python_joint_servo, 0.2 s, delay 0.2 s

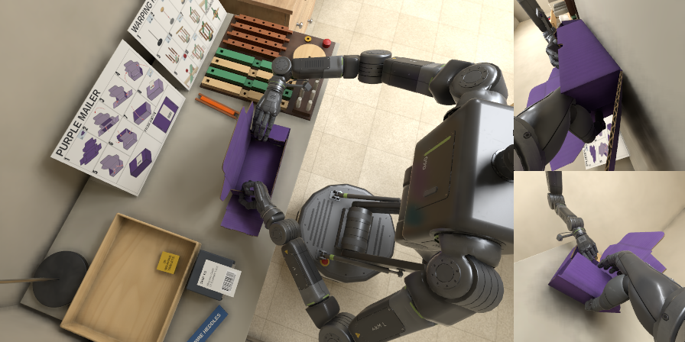R joints 45 33 -47 59 132 -73 -99, 503 -128 71, 5 66 -75, -2 75 66, 79, tips 15 3 126, 21 94 127, 4 100 125, -12 96 122, -27 94 107. L joints 27 39 -54 101 5 -19 -35, 530 102 45, 92 5 -40, -6 100 -1, 0, tips 17 -38 105, 19 -51 108, 7 -45 63, -10 -43 56, -22 -42 51. Torso joints 323. Base. Camera 400 316 999, 9 -30 -95, -95 -30 0
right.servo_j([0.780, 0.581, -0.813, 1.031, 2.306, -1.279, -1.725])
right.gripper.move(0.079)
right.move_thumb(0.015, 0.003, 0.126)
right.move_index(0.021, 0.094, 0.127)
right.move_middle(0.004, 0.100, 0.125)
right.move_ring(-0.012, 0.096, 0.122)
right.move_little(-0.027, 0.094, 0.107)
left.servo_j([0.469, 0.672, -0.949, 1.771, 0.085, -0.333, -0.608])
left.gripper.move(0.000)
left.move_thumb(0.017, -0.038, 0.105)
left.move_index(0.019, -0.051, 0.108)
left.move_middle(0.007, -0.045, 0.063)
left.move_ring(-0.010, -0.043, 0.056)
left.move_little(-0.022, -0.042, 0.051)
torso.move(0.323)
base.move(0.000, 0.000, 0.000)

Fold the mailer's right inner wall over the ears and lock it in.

right.servo_j([0.747, 0.598, -0.785, 1.107, 2.313, -1.217, -1.727])
right.gripper.move(0.061)
right.move_thumb(0.016, 0.016, 0.125)
right.move_index(0.021, 0.087, 0.127)
right.move_middle(0.004, 0.094, 0.125)
right.move_ring(-0.012, 0.093, 0.122)
right.move_little(-0.028, 0.094, 0.108)
left.servo_j([0.435, 0.655, -0.927, 1.742, 0.041, -0.295, -0.616])
left.move_thumb(0.020, -0.057, 0.092)
left.move_index(0.024, -0.033, 0.093)
left.move_little(-0.022, -0.042, 0.050)
